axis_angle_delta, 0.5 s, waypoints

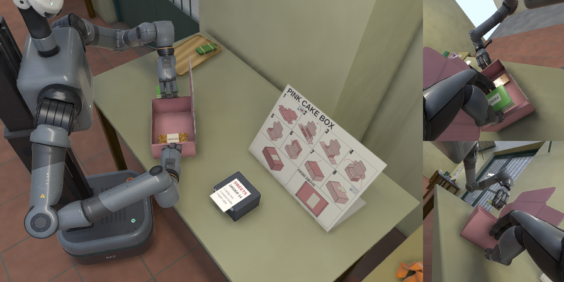R 372 -206 48, 14 60 -79, 18 77 61, 29, tips 17 24 123, 26 70 124, 6 70 125, -15 71 121. L 396 57 145, 0 1 -100, 5 100 1, 47, tips 17 -16 124, 26 -79 125, 6 -79 125, -15 -79 121. Base. Camera 366 -1006 1107, 12 62 -77, 98 -19 0

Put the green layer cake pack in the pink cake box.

right position: 0.0 0.0 0.0; thumb: 0.0 0.0 0.0; index: 0.0 0.0 0.0; middle: 0.0 0.0 0.0; ring: 0.0 0.0 0.0
left position: -0.2 -7.1 -5.1; rotation: -0.24 -0.04 -0.97 2.7; gripper: 3.2; thumb: 0.0 -0.6 0.0; index: 0.0 0.4 0.0; middle: 0.0 0.2 0.0; ring: 0.0 0.2 0.0
base: 0.0 0.0 0.0
